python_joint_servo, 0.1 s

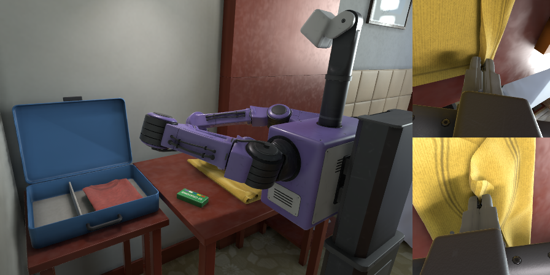R joints 97 -22 63 33 -34 -123 94, 557 44 100, 0 -41 -91, 0 -91 41, 4. L joints 105 41 66 143 -86 -43 115, 261 -23 92, -7 -57 -82, 5 -82 57, 4. Torso joints 620. Base. Camera -354 710 587, 78 -54 -32, -56 -83 4
right.servo_j([1.695, -0.382, 1.103, 0.584, -0.595, -2.141, 1.635])
right.gripper.move(0.004)
left.servo_j([1.833, 0.713, 1.151, 2.492, -1.509, -0.757, 2.010])
left.gripper.move(0.004)
torso.move(0.620)
base.move(0.000, 0.000, 0.000)

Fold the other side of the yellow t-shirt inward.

right.servo_j([1.658, -0.416, 1.123, 0.522, -0.624, -2.176, 1.637])
right.gripper.move(0.000)
left.servo_j([1.825, 0.728, 1.148, 2.496, -1.520, -0.743, 2.000])
left.gripper.move(0.002)
torso.move(0.618)
